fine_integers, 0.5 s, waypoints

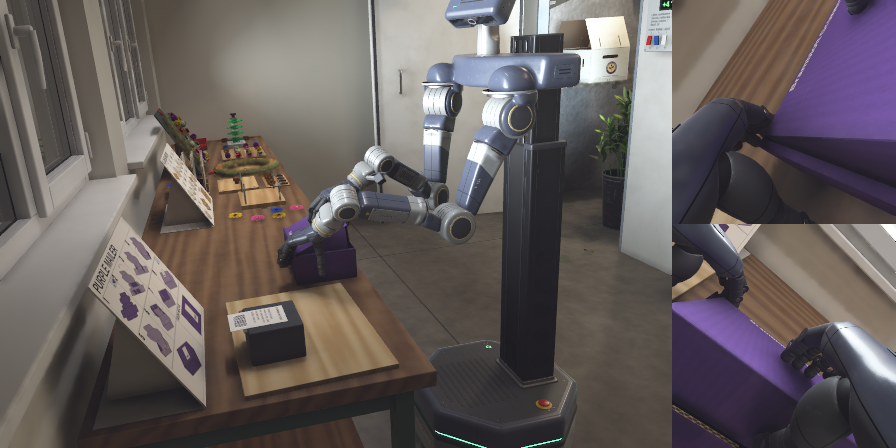R 517 -2 856, 28 2 -96, 96 7 28, 75, tips 15 3 125, 21 92 125, 4 93 125, -12 90 122, -28 91 108. L 615 130 796, 11 -10 -99, -74 66 -14, 90, tips 14 6 125, 21 -99 126, 4 -99 125, -12 -100 121, -28 -99 105. Base. Camera 797 1503 1346, -19 -93 -30, -97 22 -7
51711,-234,85617,19986,21423,3038,7454,1459,295,12471,2090,9220,12472,426,9278,12527,-1241,9002,12171,-2784,9145,10846,61518,13018,79617,-12633,28054,-2032,8959,1443,571,12467,2125,-9867,12560,435,-9909,12514,-1232,-9973,12115,-2759,-9872,10530,0,0,0

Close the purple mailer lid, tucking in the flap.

49956,-85,84351,21535,23090,-281,6002,1521,1149,12469,2089,8412,12578,424,8709,12524,-1242,8409,12171,-2784,8550,10945,61403,12970,79456,-12545,28124,-1965,8961,1447,578,12466,2180,-9800,12506,393,-9860,12529,-1228,-9991,12112,-2785,-9918,10533,-2,-1,-1
